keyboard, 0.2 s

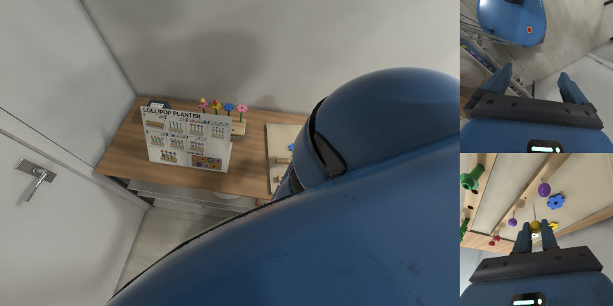R 369 731 446, 28 90 32, -76 0 65, 23. L -238 751 -102, 0 100 0, -82 0 -58, 94. Base. Camera 864, 0 87 50, 100 0 0

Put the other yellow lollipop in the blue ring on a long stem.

R> a34 r26 w25 q6 x23
